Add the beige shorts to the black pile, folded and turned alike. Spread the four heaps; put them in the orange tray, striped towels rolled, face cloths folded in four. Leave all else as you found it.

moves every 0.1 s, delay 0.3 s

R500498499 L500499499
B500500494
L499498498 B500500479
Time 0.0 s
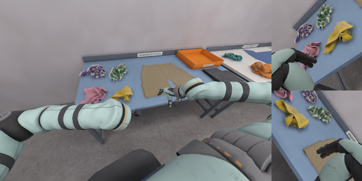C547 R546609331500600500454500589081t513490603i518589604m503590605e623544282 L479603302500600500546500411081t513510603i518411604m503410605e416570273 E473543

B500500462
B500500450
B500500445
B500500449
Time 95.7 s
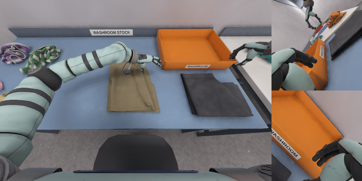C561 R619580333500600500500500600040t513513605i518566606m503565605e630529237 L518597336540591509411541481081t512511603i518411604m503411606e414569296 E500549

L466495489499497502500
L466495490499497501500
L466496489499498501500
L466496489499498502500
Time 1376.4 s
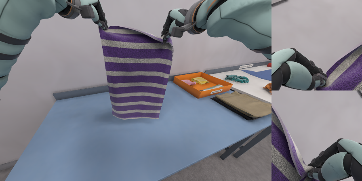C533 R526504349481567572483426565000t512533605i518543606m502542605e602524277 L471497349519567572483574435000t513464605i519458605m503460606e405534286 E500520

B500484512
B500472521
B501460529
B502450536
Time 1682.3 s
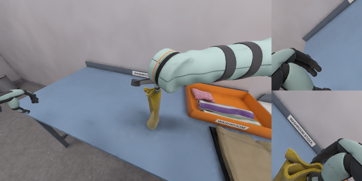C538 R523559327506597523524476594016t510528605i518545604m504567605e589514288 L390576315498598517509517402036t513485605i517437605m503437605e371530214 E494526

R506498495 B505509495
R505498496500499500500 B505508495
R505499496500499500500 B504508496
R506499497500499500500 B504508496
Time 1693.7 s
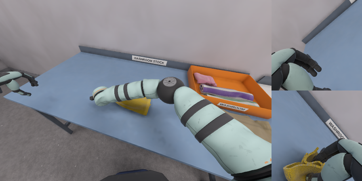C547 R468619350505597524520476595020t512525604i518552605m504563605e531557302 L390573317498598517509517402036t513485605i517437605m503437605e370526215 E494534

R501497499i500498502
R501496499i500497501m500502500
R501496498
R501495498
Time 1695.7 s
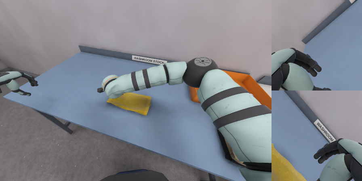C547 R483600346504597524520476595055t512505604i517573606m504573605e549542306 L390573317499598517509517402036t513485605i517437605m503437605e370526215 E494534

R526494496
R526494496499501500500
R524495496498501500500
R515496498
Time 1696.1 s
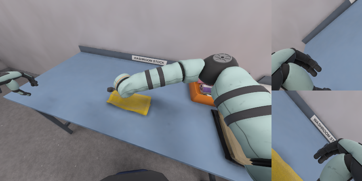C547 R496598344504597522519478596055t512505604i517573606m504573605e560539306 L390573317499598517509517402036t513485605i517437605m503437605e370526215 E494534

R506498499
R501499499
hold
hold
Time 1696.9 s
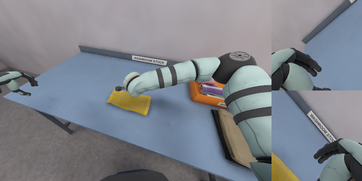C547 R504597344504598520520479596055t512505604i517573606m504573605e569537305 L390573317499598517509517402036t513485605i517437605m503437605e370526215 E494534

R518508505493498501500t500505500i500495500m500495500
R518508505493499501500t500504500i500498500m500495500
R518508505494499502500t500504500
R518508505494498502500t500506499i500495499
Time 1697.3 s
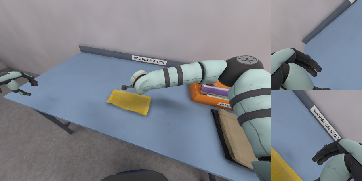C547 R510600346502599512518487598043t513511604i517564606m504568605e575539304 L390573317498598517509517402036t513485605i517437605m503437605e370526215 E494534

R517509505493498501500t500501500i500499500
R514511505494499501500t500504500i500497500m500498500
R511514504495500501500t500499500i500502500m500499500
R510515504495500501500t500499500m499500500
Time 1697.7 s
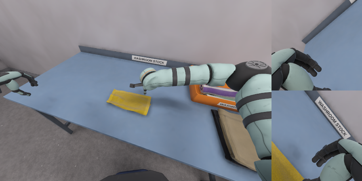C547 R517605348500600502516498599034t513516604i517562605m504564605e583542303 L390573317499598517509517402036t513485605i517437605m503437605e370526215 E494534

R510515504495500501500m500501500
R510515503495500501500
R509515503496500501500
R505517502498500500500
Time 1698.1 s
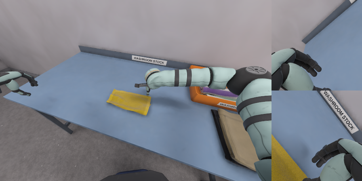C547 R522611350499600493515507599034t513516604i517562605m503563605e586546302 L390573317499598517509517402036t513485605i517437605m503437605e370526215 E494534

R502517500499500500500
R501510499
hold
hold
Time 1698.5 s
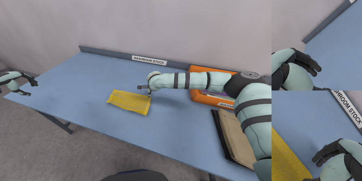C547 R524619351498599488515512598036t513515604i517563605m504563605e587550302 L390573317498598517509517402036t513485605i517437605m503437605e370526215 E494534

hold
R501500499
R501502499e497499501
R501502499
R500502499
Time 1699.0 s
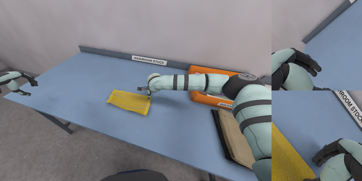C547 R524621351498599488515512598036t513515604i517563605m504563605e587552302 L390573317498598517509517402036t513485605i517437605m503437605e370526215 E494534

hold
hold
hold
Rt500505500i501496500m500495500
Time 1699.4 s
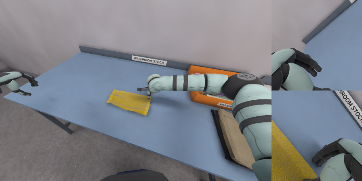C547 R524623351498599488515512598035t513515604i517563605m504563605e586552302 L390573317498598517509517402036t513485605i517437605m503437605e370526215 E494534

hold
hold
Rt500504500i500496500m500495500
Rm500495500
Rt500503500i500497500m500495500
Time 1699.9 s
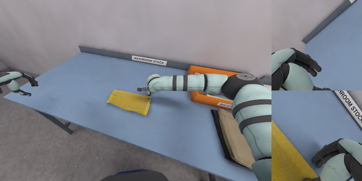C547 R524623351498599488515512598030t513518604i518561605m504560605e586552302 L390573317498598517509517402036t513485605i517437605m503437605e370526216 E494534

Rt500503500i500496500m500495500
Rt500503500m500495500
Rt500504500i500497500m500495500
Ri500497500m500495500
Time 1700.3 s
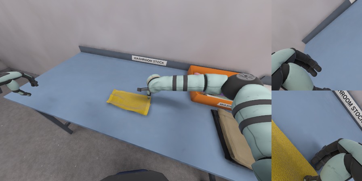C547 R524623351498599488515512598022t513522604i518558605m504554605e586552302 L390573317498598517509517402036t513485605i517437605m503437605e370526215 E494534

Rt500504500i500497500
Rt500504500i500497500
Rt500504500i500497500
Rt500505500i500497501
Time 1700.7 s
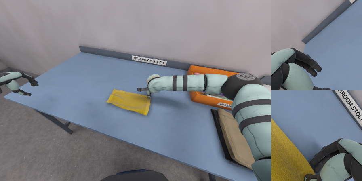C547 R524623351498599488515512598015t513525604i518554605m504549605e586552302 L390573317498598517509517402036t513485605i517437605m503437605e370526215 E494534

Rt500505500i500497501
Rt500505500i500496500
Rt501514495i499491497m500494498
Rt503526489i499484493m500489496
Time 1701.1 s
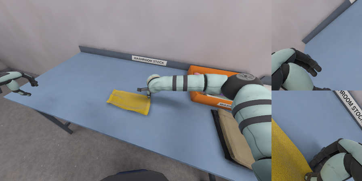C547 R524623351498599488515512598010t513527605i518551605m504547605e586552302 L390573317498598517509517402036t513485605i517437605m503437605e370526215 E494534

hold
Rt501514494i499492496m500495498
Rt501505498i499495498m500499500
Rt501501500i499497499m501500500
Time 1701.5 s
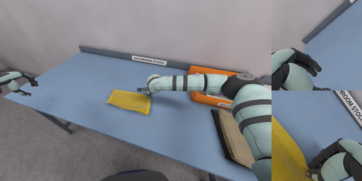C547 R524623351498599488515512598000t513536603i518544604m503543604e586552302 L390573317498598517509517402036t513485605i517437605m503437605e370526216 E494534

Rt502498501i500498500m500501501
Rt501497502i499498500
Rt501496502i499498500m500501501
Rt500496502i499498499
hold
Rt500496502
Rt500495502i500499500
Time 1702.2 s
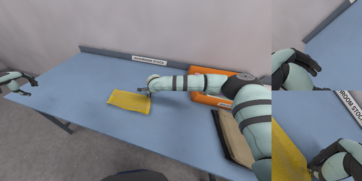C547 R524623351498599488515512598000t512540602i518546606m503541604e586552302 L390573317498598517509517402036t513485605i517437605m503437605e370526215 E494534

Rm500501501
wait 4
R501496498502500500500
R501492496503500500500
R500490496503500500500
R500490497503500499500t500494501i500500499m500506500
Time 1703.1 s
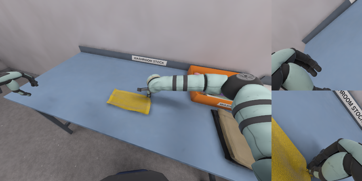C547 R524623351498599488515512598000t513539603i518547606m504541605e586552302 L390573317498598517509517402036t513485605i517437605m503437605e370526215 E494534

R500491496503500499500
R500492495503500500500
R500492495502500500500
R500491496502500500500
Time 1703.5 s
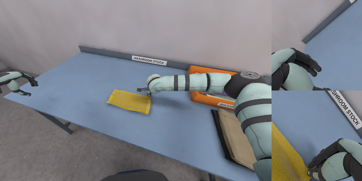C547 R524619350499600493515507599000t513535604i518546605m504543605e587550302 L390573317498598517509517402036t513485605i517437605m503437605e370526215 E494534

R500491496502500500500
R500492495502500499500
R500492495502500499500
R500492495502500500500
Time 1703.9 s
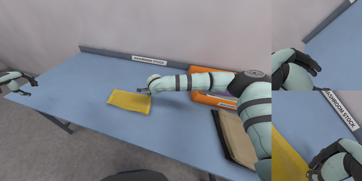C547 R524616349499600497515503599002t513532604i518546605m504547605e588549301 L390573317498598517509517402036t513485605i517437605m503437605e370526215 E494534

hold
hold
hold
R500498500500493500500t500493500i500507500m500506500
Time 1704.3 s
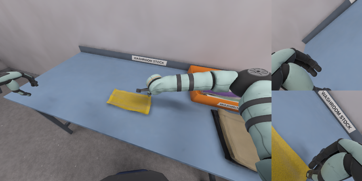C547 R524613347500600500515500599002t513532604i518546605m504547605e589547301 L390573317498598517509517402036t513485605i517437605m503437605e370526215 E494534

R499498500501486500500t500488500i500512500m500512500
R500498499501483500500t500483500i500517500m500515500
R500498499500483500500m500513500
R500498500500484501500
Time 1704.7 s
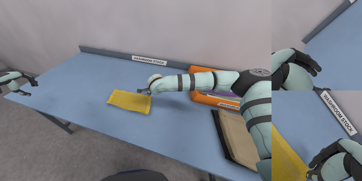C547 R523613347500600500508500600007t513530604i518549605m504549605e589547300 L390573317499598517509517402036t513485605i517437605m503437605e370526215 E494534

R500499501500484501500
R500499500500483500500
R499498500500483500500
R499498500500484500500
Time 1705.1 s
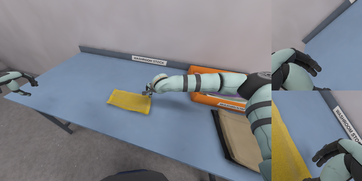C547 R523613347500600500482500598036t513515604i518564605m504564605e594548298 L390573317498598517509517402036t513485605i517437605m503437605e370526215 E494534

R499498500500484500500
R500499500500483500500
R500501500499483500500
R499502500499483500500e500498500
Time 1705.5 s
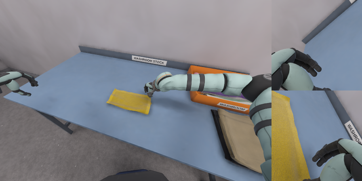C547 R522613348500600500457500590038t513514604i518564605m504564605e597548296 L390573317498598517509517402036t513485605i517437605m503437605e370526215 E494534

R499501500499483500500
R499501501500483499500
R499501500500483499500
R499501500500484500500
